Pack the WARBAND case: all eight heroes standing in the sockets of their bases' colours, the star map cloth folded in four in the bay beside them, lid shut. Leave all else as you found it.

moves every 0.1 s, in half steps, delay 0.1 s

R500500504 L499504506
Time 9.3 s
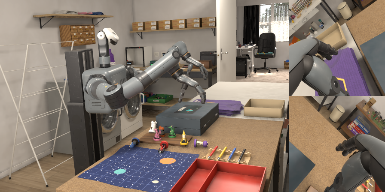C511 R555588649500600499595499469096t517487622i529606624m506607625r482607621e468568608 L581579765501600500405501531096t517513622i529394623m506393625r482393621e512586836

R503498503 L502500501
R504488502e462488483 L502488501e527466484
R504472502e462472483 L501472503e524452485
R503458503e464460484 L499458502e524438485
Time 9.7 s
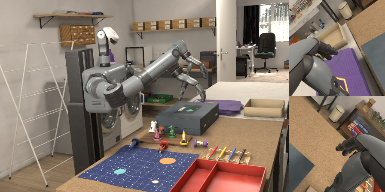C511 R555583649500600499595500469096t517487622i529606624m506607625r482607621e468565608 L581574765500600500405500531096t517513622i529394623m506393625r482393621e512582836

R502450505e464456484 L498452504e526432486
R503452503e464456484 L500454504e526434486
R504456502e462460483 L501458503e526436486
R504462502e462464483 L501464503e526440486
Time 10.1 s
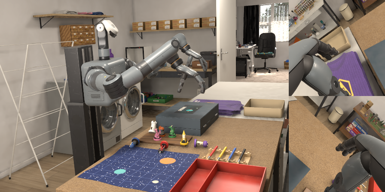C511 R555573649500600499595499469096t517487622i529606624m506607625r482607621e469555609 L581564765501600500405501531096t517513622i529394623m506393625r482393621e513572835

R503468503e460468482 L501470503e524446485
R503468503e460466482 L501470503e524444485
R505466504e460464482 L501468503e524440487
R503466503e460468482 L501468503e524442487
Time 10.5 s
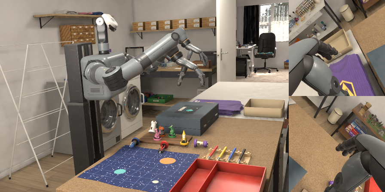C511 R555564649500600499595499469096t517487622i529606624m506607625r482607621e469546609 L581555765500600500405500531096t517513622i529394623m506393625r482393621e513564836

R503476503e455470482 L501476503e521448488
R503490503 Le522462486
hold
R505504502
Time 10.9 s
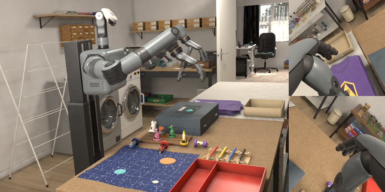C511 R555562649500600499595499469096t517487622i529606623m506607625r482607621e469542608 L581552765500600500405500531096t517513622i529394623m506393625r482393621e512559836

hold
hold
hold
Lr500501500
Lr502518501
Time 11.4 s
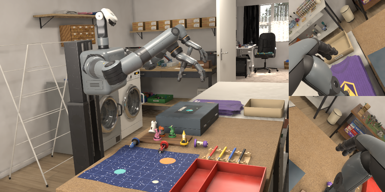C511 R555562649500600499595499469096t517487622i529606623m506607625r482607621e469542608 L581552765500600500405500531096t517513622i529394623m506393625r482393621e512559836

Lr504547491
Lr505563462
Lr503547446
hold
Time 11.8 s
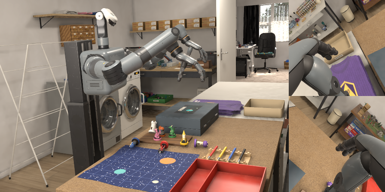C511 R555562649500600499595499469096t517487622i529606623m506607625r482607621e469542608 L581552765500600500405500531096t517513622i529394623m506393625r487458588e512559836

hold
Lr500500494
hold
Rr500499500
Rr502482501
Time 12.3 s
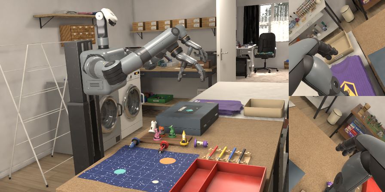C511 R555562649500600499595499469096t517487622i529606623m506607625r482607621e469542608 L581552765500600500405500531096t517513622i529394623m506393625r487460567e512559836

Rr504452490
Rr505437462
Rr503455450
Rr501481461
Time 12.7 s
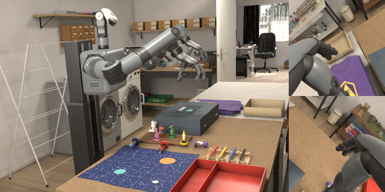C511 R555562649500600499595499469096t517487622i529606623m506607625r487548600e469542608 L581552765500600500405500531096t517513622i529394623m506393625r487460567e512559836

Rr500497479
Rr500500492
Rr500500495
Rr500500498 B495500507
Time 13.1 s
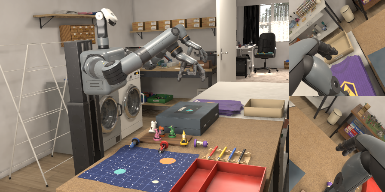C511 R555562649500600499595499469096t517487622i529606623m506607625r487541568e469542608 L581552765500600500405500531096t517513622i529394623m506393625r487460567e512559836

B485500521
L497502507 B474499538
R495496511 B465498553
R496496514 L492500514 B458497563
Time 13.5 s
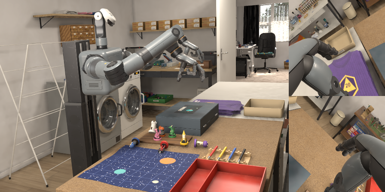C511 R554562664500600500598500479096t517487622i529606623m506607625r487540567e471542615 L568552782500600500402500521096t517513622i529394623m506393625r487460567e491559846

R500500511 B453497567
B451497569
B452497567
L498502499 B456497563
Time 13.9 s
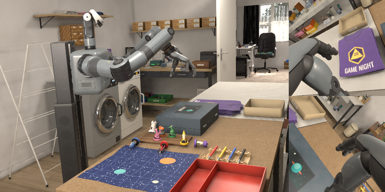C511 R544562696501600499600499500096t517487622i529606623m506607625r487540567e475542631 L533552815500600500400500500096t517513622i529394623m506393625r487460567e445560860

B463498552
B471499540
R509508500 L508508497 B480499526
R511508496 B491500511
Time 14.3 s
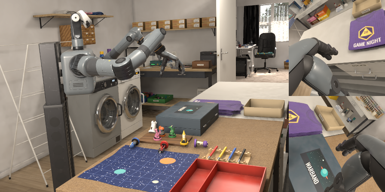C511 R534561715501600499599499513096t517487622i529606623m506607625r487540567e475542640 L507552831501600500401501487096t517513622i529394623m506393625r487460567e416559864

R514510493 L514506493
hold
hold
hold
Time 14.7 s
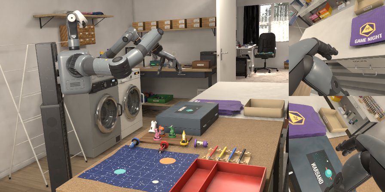C511 R535562714500600499599500513096t517487622i529606623m506607625r487540567e473542639 L508552830500600500401500487096t517513622i529394623m506393625r487460567e419558864

R503502499500500500500
hold
L489504519
hold
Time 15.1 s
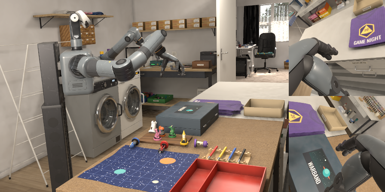C511 R536563711500600500599500513096t517487622i529606623m506607625r487540567e474542640 L510552827500600501401500487096t517513622i529394623m506393625r487460567e416559864

hold
R496512498496506498500t500502501i500498501m500498500 L498504505500500500500 B500500500
R496526485495514498500t500507502i499493501m500492500 L503504499
R493540481492524499500t500511502i499489501m500488500
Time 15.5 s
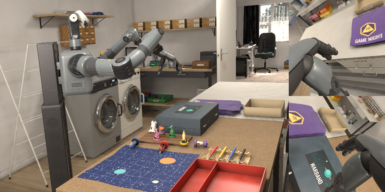C511 R533563713503600497600498508096t517489623i529603624m506604625r487540567e474541639 L507552831501600500401501486096t517513622i529394623m506393625r487460567e415559864

R487546481490530498500t500510501i499488500m500488500
R478546486488532497500t500512500i499489500m500488500
R474542488488534497500t500510500i499488500m500488500
R478542486489534495500t500511500i499488500m500488500
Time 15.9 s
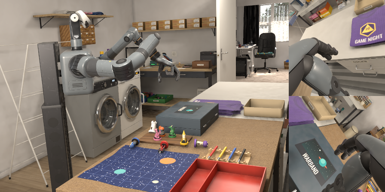C511 R530572708503599489599495488072t517502624i527590625m506591625r487540567e474543640 L508552830501600500401501487096t517513622i529394623m506393625r487460567e415560864

R480542480489534495500t500503500i500499500m500498500
R481542478490536498500t500509500i500497500m500497500r500500499e477492472
R481540478491536496500t500500499i500498500m500498500r500499500e476478470
R480538480489536495500t500503500i500495500m500495500r500499500e479472473 Le527480499
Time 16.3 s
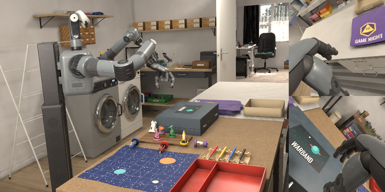C511 R525580702503598481592490462056t517511624i527583625m506584625r487540566e476542642 L508552830501600501401501487096t517513622i529394623m506393625r487460567e415560864

R480538480488534497500t500501500i500499500m500499500r500500501e482470477 Le529482498
R481538478490534498500t501515499i500493500m500493499r500501498e483470479
R482536477491536496500t500502500i500499500m500499500r500501500e483460479
R481536478491536496500t500505500i500497500m500496500e489444491
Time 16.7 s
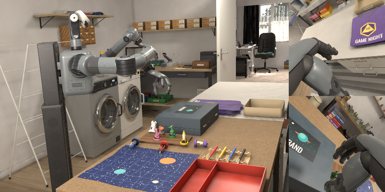C511 R520588696501596473579483441044t517518623i526578625m506578624r487540566e478536645 L508552830501600500401501487096t517513622i529394623m506393625r487460567e415560864

R478534475488536497500t499495500i500502500m500502500e491442496
R479532473488536497500m500501500e489448495
R479532473489536495500e490458498
R481534474489536495500t500499500i500501500e492466499
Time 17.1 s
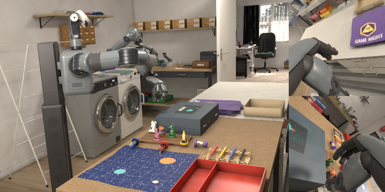C511 R515595690496594466560475424047t517515623i526578625m506579624r487541567e481526652 L508552831501600500401501487096t517513622i529394623m506393625r487460567e415560864

R483534475489536495500e495478498
R486534478491534496500e495488496
R487536481491532496500e494490493
R489544482495520498500e492492488
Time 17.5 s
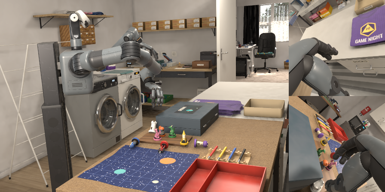C511 R511602684490591460537466413048t517514623i526579625m506579624r487541567e484523659 L508552830501600501401501487096t517513622i529394623m506393625r487460567e415560864

R489550482498508499500e490492482
R491546485e490490482
R495538491e491488485
R501522498e489488480
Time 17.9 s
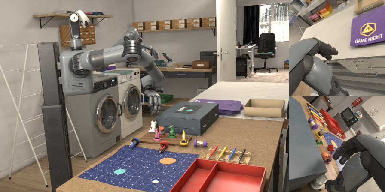C511 R508612679488591459531464412048t517514623i526579625m506579624r487541567e485522663 L508552830501600501401501487096t517513622i529394623m506393625r487460567e415560864

hold
hold
hold
R501502503
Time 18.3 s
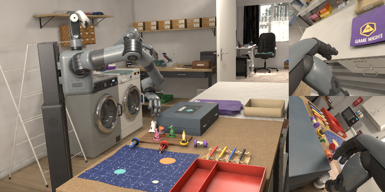C511 R508613679488591460531465412048t517514623i526579625m506579624r487541567e485522663 L508552830501600500401501487096t517513622i529394623m506393625r487460567e415560864

hold
R502504505
hold
R502504505
hold
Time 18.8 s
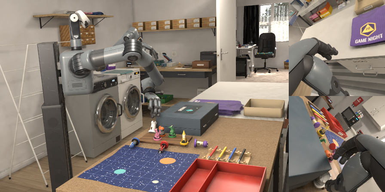C511 R509613679488591460531465412048t517514623i526579625m506579624r487541567e485522663 L508552830501600500401501487096t517513622i529394623m506393625r487460567e415560864

hold
hold
R500516496
R497532488
R494542484
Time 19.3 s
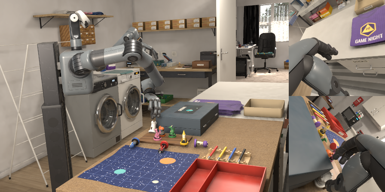C511 R508617678488591460531465412048t517514623i526579625m506579624r487541567e486524663 L508552830501600500401501487096t517513622i529394623m506393625r487460567e415560864

R494546484t500503500i500497500m500497500
R495544487t500502500i500499500m500499500
R496538489t500506500i500497500m500497500r500500499
R497530492t500504500i500497500m500497500r500499500
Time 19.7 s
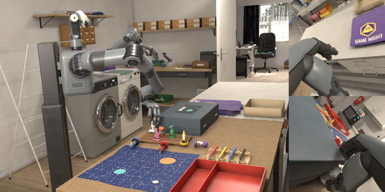C511 R507625675488591460531465412044t517517623i526577625m506577624r487541567e486529662 L508552830501600500401501487096t517513622i529394623m506393625r487460567e415560864

R498524495t500504500m500498500
R498514499t500501500m500498500
R501506503t500502500i500498500
Rt500499500i500499500
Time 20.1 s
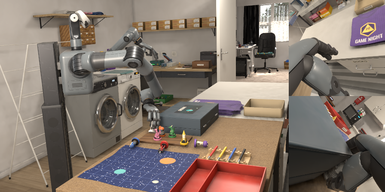C511 R506628674488591460531465412037t517520624i526573625m506574624r487540567e486531662 L508552830501600500401501487096t517513622i529394623m506393625r487460567e415560864

Rt500502500i500497500m500498500
R501502503t500504500i499494500m500495500
hold
Rt500504500i499494500m500495500
Rt500504500i499494500m500495500
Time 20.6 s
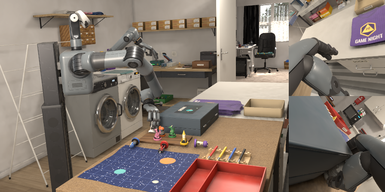C511 R506628674488591460531465412027t517524624i525567625m506569624r487540567e486531662 L508552830501600500401501487096t517513622i529394623m506393625r487460567e415560864

Rt500504500i499494500m500495500
Rt500501500i500499500m500499500
Rt500505499i500498499m500499499r500501499
Rt501510497i500496498m500497498r500500497
Rt501512497i500494498m500495498
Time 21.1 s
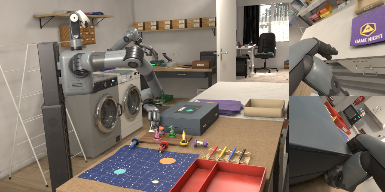C511 R506628674488591460531465412025t517525624i525565625m506568625r487540566e486531662 L508552830501600500401501487096t517513622i529394623m506393625r487460567e415560864

R501500503r500500497
R499488497t501511497i499493498m500494498r500500497
R499478493r500500497
R496478489505500498500r500500497
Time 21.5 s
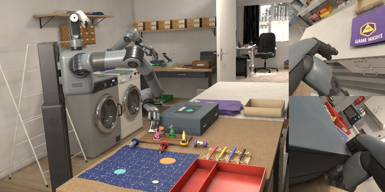C511 R506626673488591460531465412023t517526623i525565625m506567624r487540562e486528661 L508552830501600500401501487096t517513622i529394623m506393625r487460567e415560864

R494486484511500494500
R491492476519500491500t501511498r500500497
R488496468525500489500
R485500465529500489500
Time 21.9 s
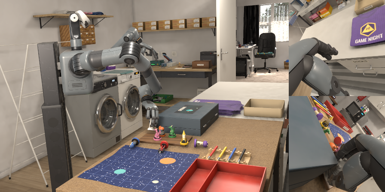C511 R505623668493595470530473408023t517526623i525564624m506567624r487540559e479523649 L508552831501600500401501487096t517513622i529394623m506393625r487460567e415560864

R484500462530500487500r500501499
R484500462530500487500
R485500465530500487500
R488500468527500488500r500501499
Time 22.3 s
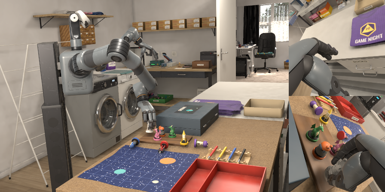C511 R501623660502600493528492404023t517526623i525564624m506567624r487541558e462518632 L508552830501600500401501487096t517513622i529394623m506393625r487460567e415560864

R488502473522500490500
R490502482516500494500
R495502491510500498500
hold
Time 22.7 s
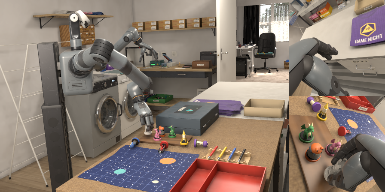C511 R499622655508599508528506404023t517526623i525564624m506567624r487542557e449518624 L508552830501600500401501487096t517513622i529394623m506393625r487460567e415560864

hold
R502502505500502500500
hold
R501502503500500500500
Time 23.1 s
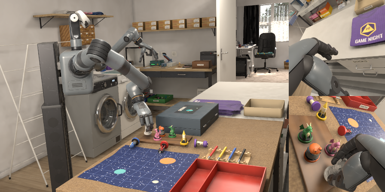C511 R499622655509599509527506404023t517526623i525564624m506567624r487542557e449518623 L508552830501600500401501487096t517513622i529394623m506393625r487460567e415560864

hold
R500506504
R502514505
R502520505
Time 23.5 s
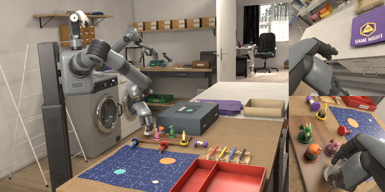C511 R499623654509599509528506404023t517526623i525564624m506567624r487542557e449518624 L508552830501600500401501487096t517513622i529394623m506393625r487460567e415560864

R502520505
R500514504
R500508504
Rt501509498i500496499m500495499r500501500
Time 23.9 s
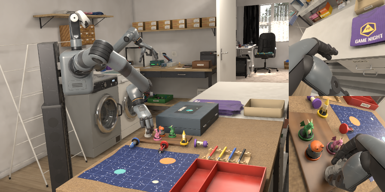C511 R499626655509599509528506404023t517526623i525564624m506567624r487542557e451519624 L508552830501600500401501487096t517513622i529394623m506393625r487460567e415560864

Rt500503500i500499500m500499500
Rt500499500i500501500m500501500r500499500
Rt500499500i500502500m500502500r500499500
Rt500499500i500502500m500502500
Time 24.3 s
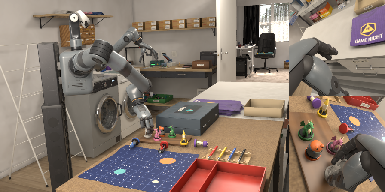C511 R499626655509599509528506404026t517524624i525565624m506569624r487541557e451519624 L508552830501600500401501487096t517513622i529394623m506393625r487460567e415560864

Rt500498500i500503500m500503500
Rt500494500i501507500m500505500r500500502
Rt500490500i501512500m500510500r500499505
Rt500492500m500508500r500499505
Ri501507500r500499506
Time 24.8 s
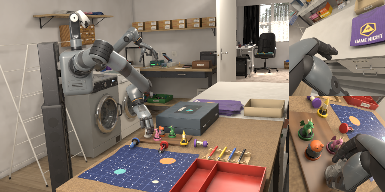C511 R499626655509599509528506404041t517517624i526575624m506576624r487541560e451519624 L508552830501600500401501487096t517513622i529394623m506393625r487460567e415560864

Rr500500505
Rr500500504
R500500504
R500486504
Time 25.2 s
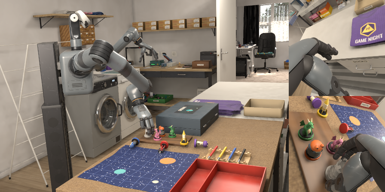C511 R499626654509599509528506404048t517514624i526579624m506579624r487540566e451519624 L508552830501600500401501487096t517513622i529394623m506393625r487460567e415560864

R500472504r500500501
R500462504
R502456505
R502448505
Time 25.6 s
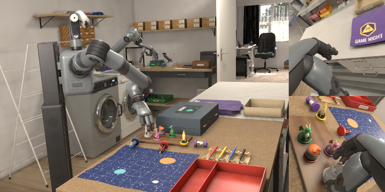C511 R499618654509599509528506404048t517514624i526579624m506579624r487540567e445517622 L508552830501600500401501487096t517513622i529394623m506393625r487460567e415560864

R501438507
R501434507
R501436507
R502452505
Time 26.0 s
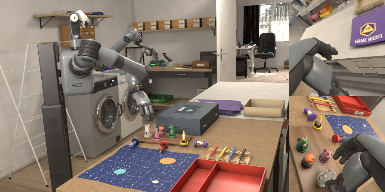C511 R499605654509599509528506404048t517514624i526579624m506579624r487540567e436516619 L508552830501600500401501487096t517513622i529394623m506393625r487460567e415560864

R502470505
R504486506
hold
hold
